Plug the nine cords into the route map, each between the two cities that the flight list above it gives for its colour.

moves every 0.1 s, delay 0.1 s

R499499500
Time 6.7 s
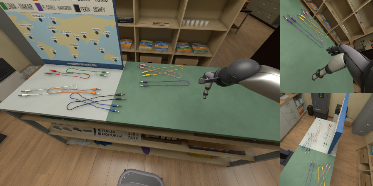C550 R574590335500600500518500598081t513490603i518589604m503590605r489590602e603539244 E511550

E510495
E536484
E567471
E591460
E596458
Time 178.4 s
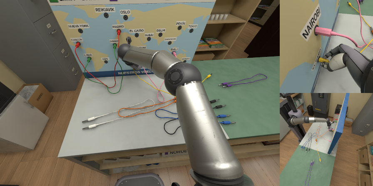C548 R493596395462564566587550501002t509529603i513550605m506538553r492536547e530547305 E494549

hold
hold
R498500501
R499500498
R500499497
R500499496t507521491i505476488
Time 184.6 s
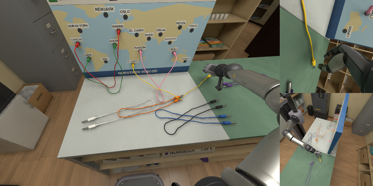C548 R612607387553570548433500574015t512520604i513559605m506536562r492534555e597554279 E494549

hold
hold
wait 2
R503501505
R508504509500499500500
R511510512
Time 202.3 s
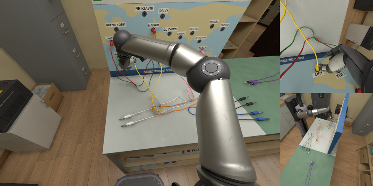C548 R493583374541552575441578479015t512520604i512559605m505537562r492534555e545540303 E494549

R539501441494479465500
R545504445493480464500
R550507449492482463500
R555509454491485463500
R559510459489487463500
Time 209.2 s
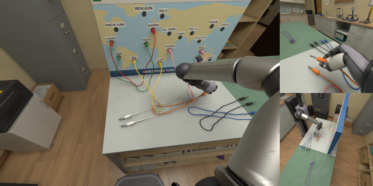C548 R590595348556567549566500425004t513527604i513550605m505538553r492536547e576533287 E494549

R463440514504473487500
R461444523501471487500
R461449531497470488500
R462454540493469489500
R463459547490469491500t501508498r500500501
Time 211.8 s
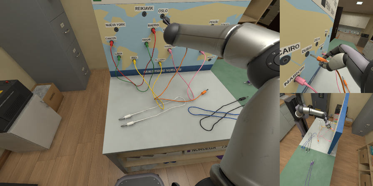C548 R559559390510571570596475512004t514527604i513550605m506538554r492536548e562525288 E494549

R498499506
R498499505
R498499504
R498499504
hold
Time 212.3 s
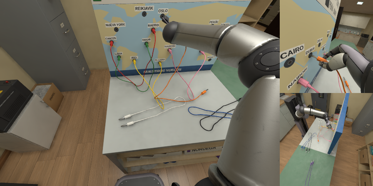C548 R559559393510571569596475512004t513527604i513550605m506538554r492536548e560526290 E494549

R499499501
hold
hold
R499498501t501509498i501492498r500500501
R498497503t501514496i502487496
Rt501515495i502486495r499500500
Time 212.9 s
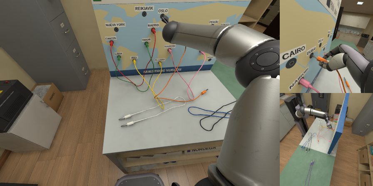C548 R559559394510571569596475512004t513527604i513550605m506538554r492536548e559527291 E494549

R498498502t502515495i503485494m500500499r500500499
R498499504
R497500508
R495501512t503518493i503482493
R494503515t503521491i503479491
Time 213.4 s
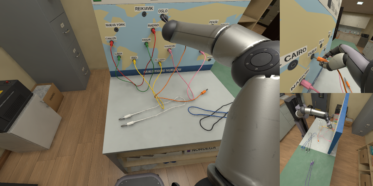C548 R559559396510571569596475512003t513528604i514550605m506538553r492536547e558527292 E494549

R494503516t505524490i502476489
R494503514t506527488i500474486
R494505516t508530486i504472485
R494506517t510531485i507471484
Rt507530485i506470483
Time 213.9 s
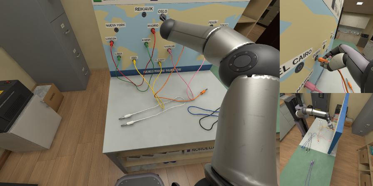C548 R558558400511571570596474511003t509528604i513549605m506538553r492536547e555531297 E494549

R495506513
hold
hold
hold
R497503503
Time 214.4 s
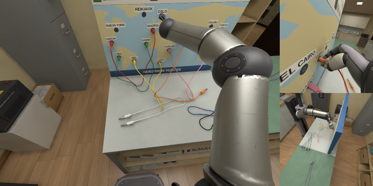C548 R557558402511571570596474511002t509530604i513550605m506538553r492536547e553532298 E494549

R499501499
R500500497
R500499496t505522491i504476489
R500498496t501508497i501491497
Rt499500500i500501500
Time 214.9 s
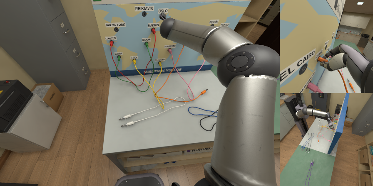C548 R558558400511571570596474511002t510529604i514550606m506538553r492536547e555531296 E494549

Rt499498500i500502500
Rt499497500i500503500
Rt499497499i499503499
Rt501495500i499505500m500499504r500499504
Rt502496501i499503500m500500505r500498505
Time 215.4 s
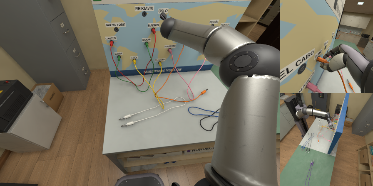C548 R558558400510571569596475512008t509525604i513554605m506538553r492536547e555530295 E494549

Rt503497501m500500505r500498505
Rm500500502r500499504
Rm500500502r500500503
hold
Rm500500502
Rr500500501
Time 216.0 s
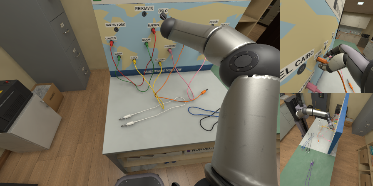C548 R558558400510571569596475512013t512521605i513557606m506537559r492534555e555530295 E494549

Rm500500502
R498499498t500498500i500502500
R498496495m500500502
R498491489
R498485480
R499481469500502500500
R504488457501510502500
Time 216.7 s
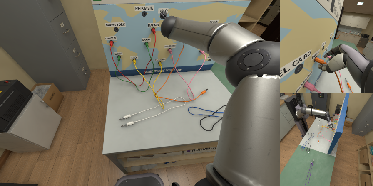C548 R558556396510571569596474512016t512520605i513559606m506537562r492534555e557528293 E494549

R510499447502520504500
R517514443504527506500
R522527445504531506500
R526537449504532506500
R528543454504532506500
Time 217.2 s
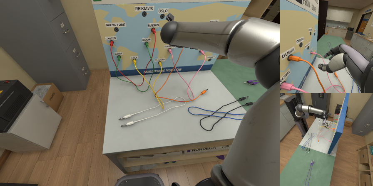C548 R564559377525569567597481484016t512519605i513559606m506537562r492534555e561521285 E494549

R529547458504531506500
R529550462504531506500
R529553465503530506500
R528555469503529506500
R527558473503528506500
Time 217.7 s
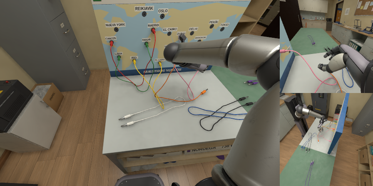C548 R576578361545569556583491445016t512519605i513559606m506537562r492534555e565524286 E494549

R525559478503526506500
R522556484503523505500
R518551489503519504500
R513541494502513502500
R509532497
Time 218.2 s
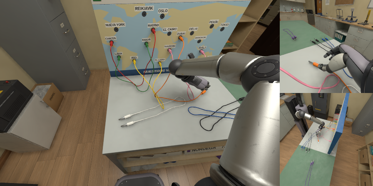C548 R585600354556571543562499421016t512519605i513559606m506537562r492534555e569534293 E494549

R504520499
hold
R500503499
hold
hold
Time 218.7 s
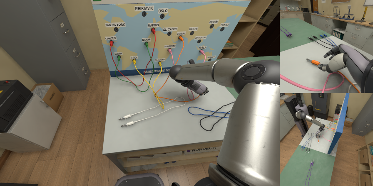C548 R587607353558571541558499419016t512519605i513559606m506537562r492534555e569539296 E494549

R507502502500500501500
R514505505
R519510507500501502500
R519514508
R514518506
R509520504t501502500i500498500
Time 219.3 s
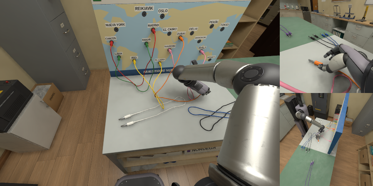C548 R592610355557572540558500418016t512519605i513559606m506537562r492534555e571541296 E494549

R504519501t501506499i501494499r500500499
R502516500t500501500i500498500r500501500
R500510499t500501500r500500501
Rr500500501
hold
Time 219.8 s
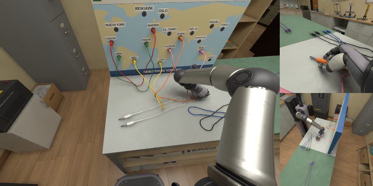C548 R595617356557572540558500418012t513522604i513556605m506537562r492534555e571546298 E494549

Rt500503500i500495500
Rt499505500
Ri500494500
Rt499505500i500493500
Rt499505500i500493500
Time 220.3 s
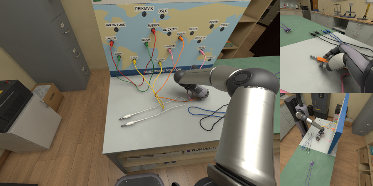C548 R595617356557572540558500418006t513526605i513552606m506537562r492534556e571546299 E494549

Rt499501500i500496499
Rt500506498i501491497r500500499
Rt501512495i502486494m500500497r500500497
Rt501516494i503483493
hold
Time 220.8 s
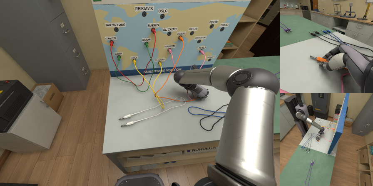C548 R595617356557572541558500418004t513527604i513549606m506537560r492534554e571546299 E494549

Rt501516495i503484494m500500497r500500498
Rr500500498
hold
Rm500500497r500500498
hold
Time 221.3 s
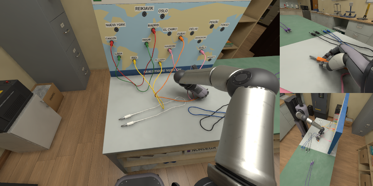C548 R595617356557572541558501418003t514528604i514550606m506537557r492534551e571546299 E494549

R500499500
R500495500m500500498r500500498
R500488500
R499475500t501514496i501485495m500501498r500501498
R498463498500499499500t501509498i500490497
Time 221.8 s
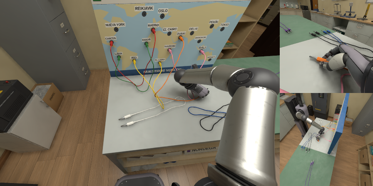C548 R595615356556572541558501418003t513528604i514549606m506537553r492534549e571545298 E494549

R494450496500495494500t501508498i501492497
R490441493500491489500m500500501r500501500
R484435491500487482500
R480433489500485478500
R474434490500484475500t501509497i501491497
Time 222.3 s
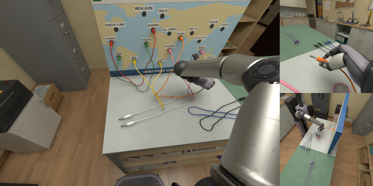C548 R592595355560565546565493425004t513527605i513550606m506538553r492535548e570535292 E494549

R470436491499484475500t501511497i501489497e466462480
R465438495498485475500t501508498i501492498e459465482
R461440498496485475500
R457443503494486476500e453474485
R454447507493486476500e449478486
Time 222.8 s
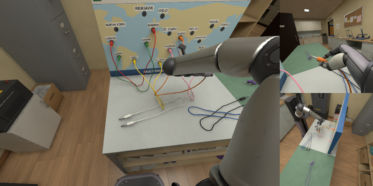C548 R580570353567545559574468441004t513527605i513550606m506538554r492536548e558520285 E494549

R451450512491487478500e451484488
R449453516490487479500
R447456520489487480500
R446458524488487481500
R446462527486487482500
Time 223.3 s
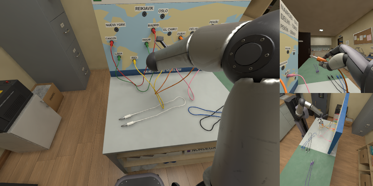C548 R561550359567533566569440460004t513527605i513550606m506538554r492536548e541514280 E494549

R446464530486487483500
R446468534485486483500t501510497i502490497
R448471537485485483500t501511496i502488496e481508507
R454477538486485484500t501513496i502487495r500501499
R462483538488487486500t501514495i502485494m500500499
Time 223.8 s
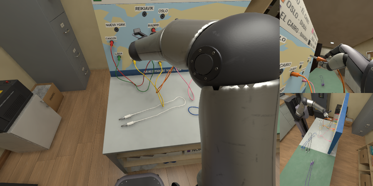C548 R540537373562532572558420486004t513527604i513550606m506538554r492536548e530516281 E494549

R474489534492491490500t502516495i503484494
R483495528t502517494
R491498518498497498500i503484494
hold
Rt501514495i502486494
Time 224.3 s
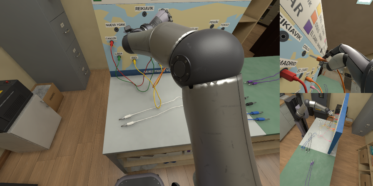C548 R531534384558533574550413499004t514528604i514550606m506538553r492537547e526521286 E494549

Rt501509497i501490497
Rt500508498i500492498
Rm500500501
Rr500499501
Ri501491497
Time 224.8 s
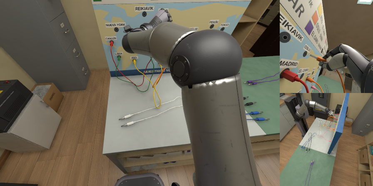C548 R531534385558533575550413500004t513527605i513550606m506538553r492537547e526521286 E494549

hold
hold
hold
hold
hold
R499498502498500500500
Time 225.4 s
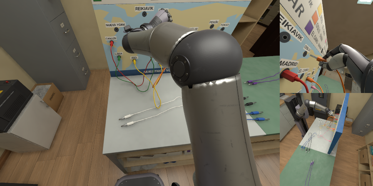C548 R531534385558533575550413500004t513527605i513550606m506538554r492536548e526521286 E494549

R498498505497499500500
R498498508496499500500
R498499509
R498499509
R498499508499500499500
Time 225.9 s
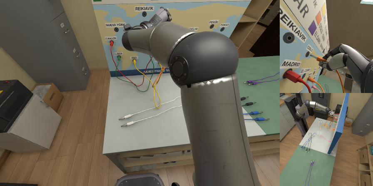C548 R531534387557536574550414503004t513527605i513550606m506538554r492536548e526522287 E494549

R498499506
R499499505
R499498504
R499498503
R499499502
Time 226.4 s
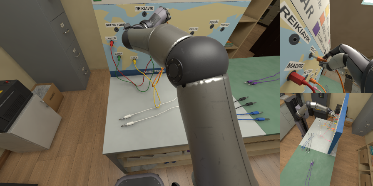C548 R530534390558536574549413504004t513527605i513550606m506538554r492536548e525524289 E494549

hold
hold
hold
hold
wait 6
R499498501
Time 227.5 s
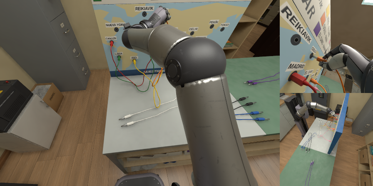C548 R530534391557536574549413504004t513527605i513550606m506538554r492536548e525525290 E494549

R498498503t501513496i502488496
Rt501516494i503485494
R499499502t501517494
R499500504i503484494m500500499r500501499
R498502508
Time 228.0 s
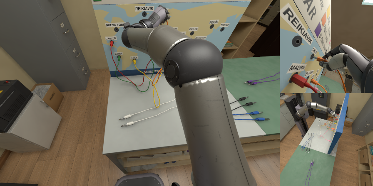C548 R530534392558536574549413504004t513528604i514549606m506538554r492536548e525526291 E494549

R497504512
R496505514t503519493i502480492
R497506516t504522491i502477489
R497506515t504525490i504474488
R497507517t506527488i506471486
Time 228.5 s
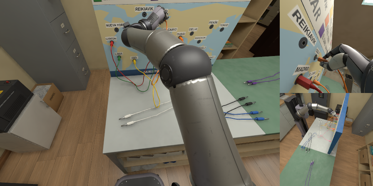C548 R529534396558535573549413503003t511529604i513550606m506538553r492537547e524530295 E494549

R497509519t507530486i506469483
R497509518t508530484i507467481
Rt507529485
hold
hold
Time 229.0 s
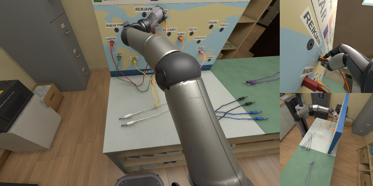C548 R528535399558535574549413502001t509531603i513552606m506538553r492537547e522535298 E494549

hold
R500505504
R500502500
R500500497t506527487
R500499495t504521491i505472487
Rt501508497i501490497
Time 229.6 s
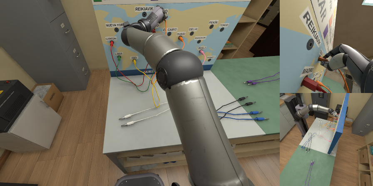C548 R529535398558535574549413503001t510531603i513552606m506538553r492537547e523533296 E494549

Rt499500500i499501500
Rt499498500i499502500
Rt499497500i500503500
R500499497t499496499i500503499
Rt501493500i500506499m500499504r500498504
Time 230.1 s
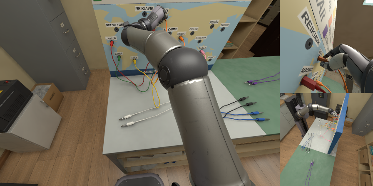C548 R529535397558536574549413504006t510528604i512555607m506538553r492537547e523531295 E494549

Rt502495501i500503499m500499503r500498505
Ri500501499m499499507r500498506
Rm499499506r500499505
Rt501499500i500499500m500500503
Rm500500502
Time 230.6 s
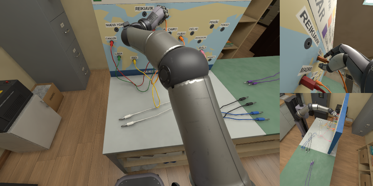C548 R529535396558536574549413504013t512522604i513558605m505536559r492534553e523531295 E494549

Rm500500502r500500501
Ri500499500m500500502
hold
Rm500501501
hold
R499499498t500498500i500501500
R497497494
R493495488
R488492478501500500500
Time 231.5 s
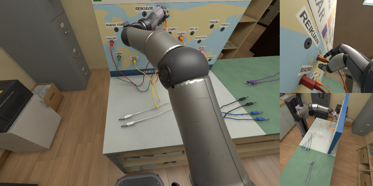C548 R529535396558536574549413504015t512520604i513558605m505537562r492534555e523531294 E494549

R485493468502498501500
R488503459502491504500
R494516454503482508500
R502531451504474510500
R508545451506468511500
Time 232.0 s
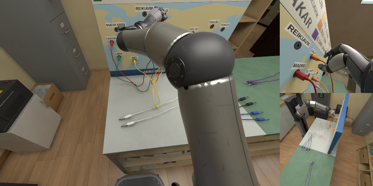C548 R524534387553535577551414505016t512519604i513559605m505537562r492534555e525520285 E494549

R512556454506465510500
R516564458506464508500
R519567463504464506500
R522569467502465504500
R524567472499466502500
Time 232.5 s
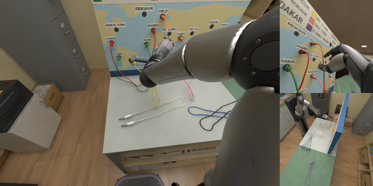C548 R527552370512532594555419521016t512519604i513559605m505537562r492534555e540511275 E494549

R525564477497469501500
R524556482495473500500
R522547487494478499500
R516533491495485499500
R509519494496491499500
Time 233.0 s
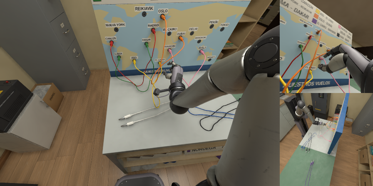C548 R536578360469534589542421545016t512519604i513559605m505537562r492534555e552517283 E494549

hold
hold
hold
hold
R499499500
hold
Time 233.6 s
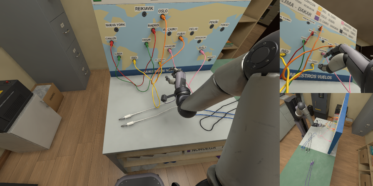C548 R539584359462537585537422551016t512519604i513559605m505537562r492534555e554519284 E494549

hold
R498499500
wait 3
R499499500
R499495500e503497500
R499488500e503490500
R499479499e502481499
R499470499e501473497
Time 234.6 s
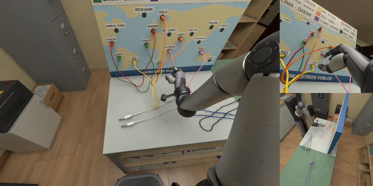C548 R538583359462537585537422551016t512519604i513559605m505537562r492534555e555519284 E494549

R499465499e500468495
R499466499e500468497
R499467499e500469498
R499469500e500471500
R499469500e500471500
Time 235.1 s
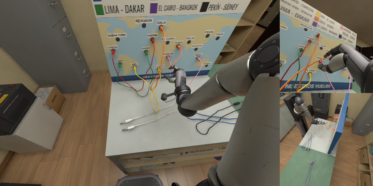C548 R538582359462537585537422551016t512519604i513559605m505537562r492534555e555519283 E494549

R499470500e500471501
R499470499e500471501
R499471499e500471502
R499474499e500473504
R499480500e500479506
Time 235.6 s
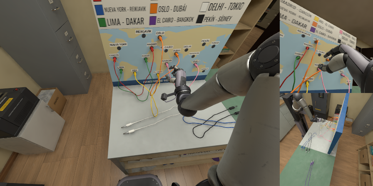C548 R538582359462537585537422551016t512519604i513559605m505537562r492534555e555519283 E494549

hold
hold
hold
hold
hold
B500497500
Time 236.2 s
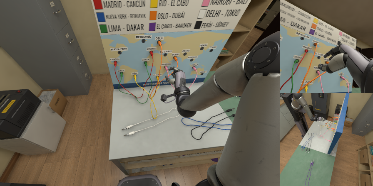C548 R538584359462537585537422551016t512519604i513559605m505537562r492534555e555519284 E494549

R498499499 B500490500
B500481500
B500473500
B500464500
B500456500
